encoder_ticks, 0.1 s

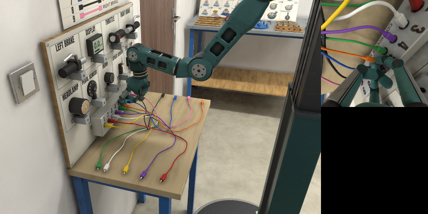R joints 5 25 76 -1 -110 -6, 577 -36 904, 53 1 -85, 85 2 53, 16, tips 0 29 103, 9 5 151, -8 5 150. Torso joints 778. Base. Camera 116 970 1511, 25 -83 -50, -96 -29 0
2105,2333,2916,2040,802,1975,16,0,29,103,9,5,151,-8,5,150,778,0,0,2048

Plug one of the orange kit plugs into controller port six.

2105,2325,2925,2040,805,1972,1,0,28,103,-2,-1,144,0,0,146,778,0,0,2048
